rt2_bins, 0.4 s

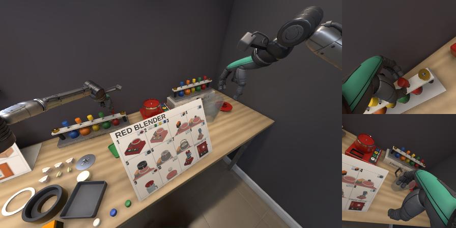R 497 -218 366, -1 1 -100, 97 26 -1, 63, tips 15 7 125, 24 85 125, 6 85 125, -10 40 66, -22 39 59. L 679 374 142, 0 -1 -100, -90 -43 0, 27, tips 15 -26 124, 24 -67 125, 7 -68 125, -10 -41 61, -22 -40 55. Base. Head 0 36. Camera 111 0 571, 78 0 -63, 0 -100 0

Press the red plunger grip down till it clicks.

0 128 128 128 128 128 128 88 128 128 128 128 128 128 128 128 128 128 128 128 128 128 128 132 131 139 128 128 128 181 128 128 128 128 128 128 128 128 128 128 128 129 128 128 130 128 128 128 128 128
